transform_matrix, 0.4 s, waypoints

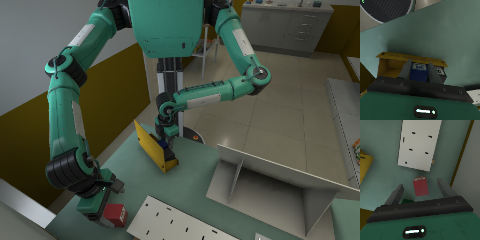R 801 -195 123, 3 23 -97, 99 -13 0, 92. L 520 -37 71, 4 -6 -100, 83 56 0, 44. Base. Camera 1039 -8 672, -74 5 -67, 7 100 -1
right matrix: 0.131 0.991 0.028 0.801 0.964 -0.133 0.231 -0.195 0.233 -0.003 -0.973 0.123; gripper: 0.092
left matrix: -0.555 0.831 0.040 0.520 0.829 0.557 -0.058 -0.037 -0.070 0.001 -0.998 0.071; gripper: 0.044
base: 0.000 0.000 0.000

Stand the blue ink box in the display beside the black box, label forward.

right matrix: 0.130 0.991 0.028 0.801 0.964 -0.133 0.231 -0.192 0.233 -0.003 -0.973 0.116
left matrix: -0.563 0.826 0.030 0.521 0.825 0.564 -0.037 -0.035 -0.048 0.004 -0.999 0.071; gripper: 0.034
